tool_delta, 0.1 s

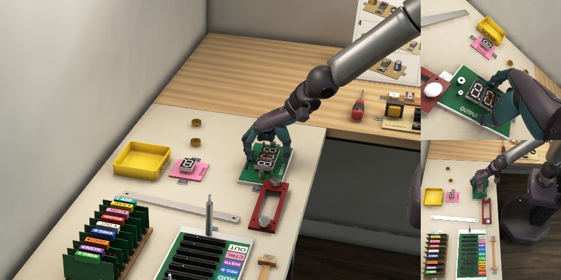R 156 866 1465, 0 100 0, -96 0 27, 71, tips 15 4 125, 24 90 126, 7 90 125, -10 41 66, -22 39 59. Base. Camera 898, 1 49 87, 100 -2 0

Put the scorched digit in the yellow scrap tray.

R501500501500500500499t500500500i500501500m500501500r500500500l500500499 B500500500
